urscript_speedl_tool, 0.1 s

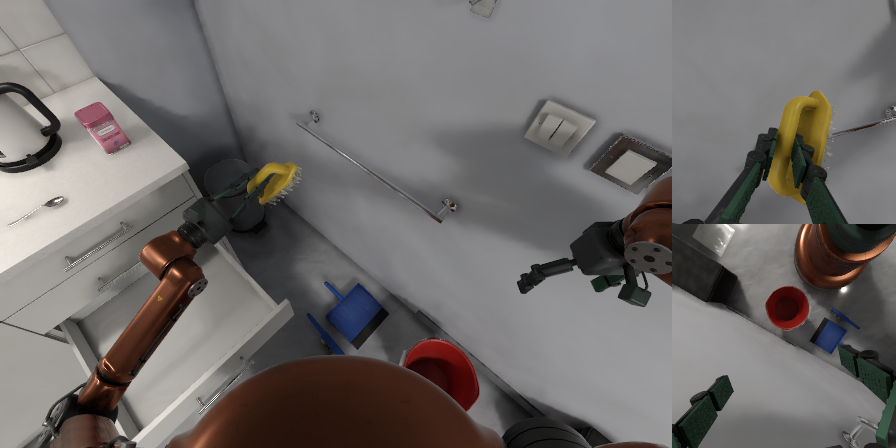R 444 601 237, 0 100 0, -100 0 -2, 138. L -195 594 509, 62 -2 78, 66 56 -50, 21. Camera 1119, 0 84 54, 100 0 0

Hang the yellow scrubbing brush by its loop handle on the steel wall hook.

speedl(in_tool([0.000, 0.000, 0.000, 0.00, 0.00, 0.00]), a=5) # right
rq_move(0) # right
speedl(in_tool([0.181, 0.005, 0.175, -0.19, 0.31, -0.16]), a=5) # left
rq_move(255) # left
